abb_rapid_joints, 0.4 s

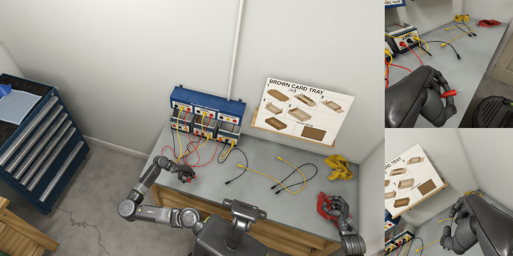R joints 147 89 -97 123 -77 55 -93, 423 -261 372, 31 85 -42, 94 -35 0, 9, tips 17 29 106, 18 64 108, 6 43 74, -10 40 66, -22 39 59. L joints 122 118 -108 117 125 -74 -15, 275 390 73, -22 -52 -82, -92 39 0, 1, tips 18 -34 106, 19 -57 108, 7 -44 63, -10 -41 57, -21 -41 52. Torso joints 196. Base. Camera -315 -44 1602, 49 34 -81, 56 -83 -1
T_ROB_R: MoveAbsJ [147.0,89.2,-96.5,123.4,-77.2,54.7,-92.7], vmax, fine, tool0;
T_ROB_R: g_MoveTo 9.5;
T_ROB_R: Set_thumb [17.4,29.5,106.5];
T_ROB_R: Set_index [17.5,64.4,108.0];
T_ROB_R: Set_middle [6.3,43.5,74.1];
T_ROB_R: Set_ring [-10.0,40.0,65.9];
T_ROB_R: Set_little [-21.7,38.7,59.4];
T_ROB_L: MoveAbsJ [121.9,118.3,-107.8,116.6,124.6,-73.6,-14.7], vmax, fine, tool0;
T_ROB_L: g_MoveTo 1.4;
T_ROB_L: Set_thumb [18.1,-34.3,105.9];
T_ROB_L: Set_index [18.7,-57.2,107.9];
T_ROB_L: Set_middle [6.7,-44.2,63.4];
T_ROB_L: Set_ring [-10.0,-41.1,57.0];
T_ROB_L: Set_little [-21.4,-41.0,51.8];
Set_torso [196.0];
Set_base [0.0,0.0,0.0];

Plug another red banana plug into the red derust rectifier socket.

T_ROB_R: Set_thumb [17.4,29.4,106.5];
T_ROB_R: Set_index [17.7,64.8,107.6];
T_ROB_R: Set_middle [6.2,43.5,74.2];
T_ROB_R: Set_ring [-10.1,39.9,65.8];
T_ROB_R: Set_little [-21.5,38.7,59.4];
T_ROB_L: MoveAbsJ [120.9,121.3,-93.1,119.5,129.0,-74.7,6.7], vmax, fine, tool0;
T_ROB_L: g_MoveTo 0.5;
T_ROB_L: Set_thumb [19.1,-39.3,103.9];
T_ROB_L: Set_index [19.7,-52.2,104.9];
T_ROB_L: Set_middle [6.7,-44.5,63.4];
T_ROB_L: Set_ring [-10.2,-43.3,55.8];
T_ROB_L: Set_little [-21.4,-41.9,51.0];
